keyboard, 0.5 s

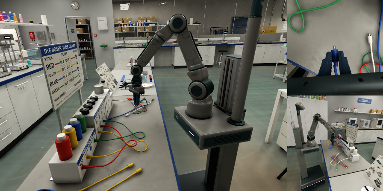R -61 445 1039, -6 100 -4, -62 -1 79, 14. Base. Camera 599, -1 35 94, 100 3 0

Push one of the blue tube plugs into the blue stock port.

> d1 r16 s130 e27 j1 x13
